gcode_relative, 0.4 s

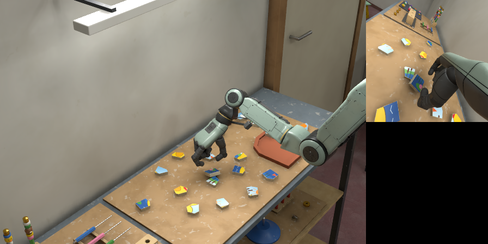R 621 127 57, -2 1 -100, 36 93 0, 30, tips 22 22 129, 22 90 132, 8 53 90, -13 48 80. Base. Camera -359 1302 1227, 58 -61 -54, -74 -68 -2

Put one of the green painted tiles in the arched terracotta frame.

G91 G1 X-10.2 Y3.0 Z-9.7 A8.4 B17.0 C1.4 S29.8
